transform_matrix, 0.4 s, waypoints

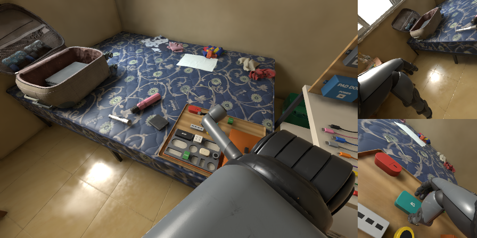R 417 -562 32, 0 0 -100, 49 -87 0, 51, tips 17 14 124, 27 82 125, 6 82 124, -13 40 66. L 419 439 334, 0 0 -100, -100 0 0, 96, tips 17 13 122, 29 -106 123, 6 -107 125, -18 -107 121. Base. Head -38 50. Camera 111 -48 723, 51 -40 -77, -62 -79 0
right matrix: 0.872 0.490 -0.005 0.417 0.490 -0.872 -0.005 -0.562 -0.007 0.002 -1.000 0.032; gripper: 0.051; thumb: 0.017 0.014 0.124; index: 0.027 0.082 0.125; middle: 0.006 0.082 0.124; ring: -0.013 0.040 0.066
left matrix: 0.000 -1.000 0.000 0.419 -1.000 0.000 0.000 0.439 0.000 0.000 -1.000 0.334; gripper: 0.096; thumb: 0.017 0.013 0.122; index: 0.029 -0.106 0.123; middle: 0.006 -0.107 0.125; ring: -0.018 -0.107 0.121
base: 0.000 0.000 0.000
head: -0.664 0.871

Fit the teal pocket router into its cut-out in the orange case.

right matrix: 0.872 0.490 -0.003 0.416 0.490 -0.872 -0.006 -0.562 -0.006 0.004 -1.000 0.025; index: 0.027 0.079 0.125; middle: 0.006 0.080 0.124
head: -0.663 0.871
